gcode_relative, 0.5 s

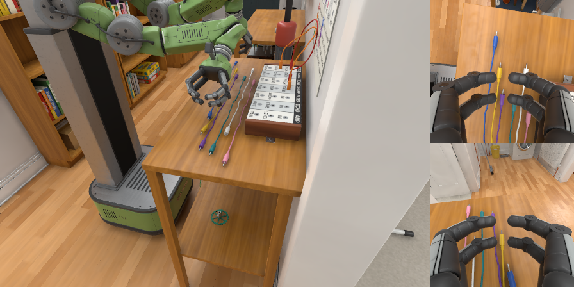R 471 -224 849, -11 -84 -52, -99 13 0, 15, tips 19 -16 130, 18 15 130, -18 15 130, -18 -16 131. L 473 213 851, 0 37 -93, 99 10 4, 15, tips 18 16 131, 18 -16 130, -18 -16 131, -18 16 131. Base. Camera 689 -800 1183, -25 75 -61, 96 28 -4

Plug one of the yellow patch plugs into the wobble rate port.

T1 G91 G1 X0.0 Y0.0 Z0.0 A0.0 B0.0 C0.0 S15.4
T2 G91 G1 X-4.4 Y9.4 Z-0.7 A2.0 B2.2 C-4.3 S15.0
